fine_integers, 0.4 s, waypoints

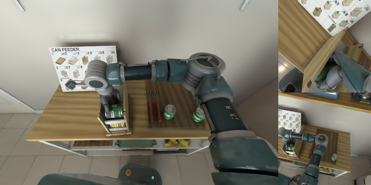R 351 190 995, -44 -17 -88, 85 25 -47, 70, tips 15 4 125, 21 89 125, 4 90 126, -13 90 122, -28 92 108. Base. Head 9 52. Camera 128 12 1444, 61 10 -79, 16 -99 0
35069,19006,99517,-16741,-22618,5940,7028,1520,446,12499,2123,8930,12549,394,9018,12562,-1261,9005,12181,-2776,9180,10820,0,0,0,1642,9028

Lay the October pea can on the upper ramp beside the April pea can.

34340,18820,99505,-16734,-22621,5969,7018,1512,468,12504,2050,8910,12549,397,9002,12562,-1256,8973,12173,-2783,9184,10819,-6,-15,1,1636,9028
